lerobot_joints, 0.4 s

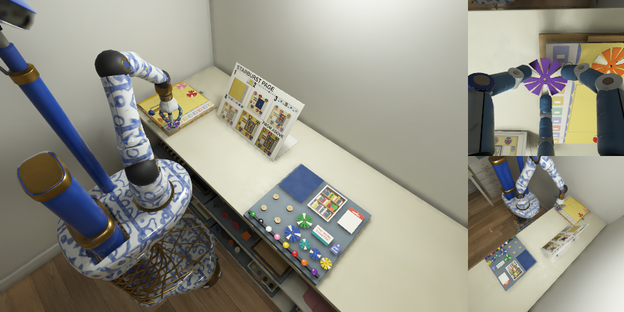R joints -67 27 -26 113 16 43 -27, 355 293 68, 1 -1 -100, 52 86 -1, 44, tips 0 -29 146, 25 15 146, -27 15 146. Torso joints 488. Base. Camera -65 -592 983, 42 45 -79, 73 -69 0
{"j1.pos": -66.7, "j2.pos": 27.3, "j3.pos": -26.0, "j4.pos": 113.4, "j5.pos": 15.9, "j6.pos": 43.1, "j7.pos": -27.5, "grip.pos": 31, "thumb_x.pos": 0.0, "thumb_y.pos": -28.9, "thumb_z.pos": 145.9, "index_x.pos": 25.5, "index_y.pos": 15.2, "index_z.pos": 145.9, "middle_x.pos": -26.9, "middle_y.pos": 15.3, "middle_z.pos": 145.9, "t1.pos": 487.7, "forward.pos": 0.0, "left.pos": 0.0, "turn_left.pos": 0.0}

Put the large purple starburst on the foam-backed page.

{"j1.pos": -68.5, "j2.pos": 30.6, "j3.pos": -25.7, "j4.pos": 107.8, "j5.pos": 17.8, "j6.pos": 45.4, "j7.pos": -26.5, "grip.pos": 21, "thumb_x.pos": 0.0, "thumb_y.pos": -25.3, "thumb_z.pos": 144.9, "index_x.pos": 20.4, "index_y.pos": 11.5, "index_z.pos": 144.1, "middle_x.pos": -22.6, "middle_y.pos": 12.7, "middle_z.pos": 144.6, "t1.pos": 487.9, "forward.pos": 0.0, "left.pos": 0.0, "turn_left.pos": 0.0}
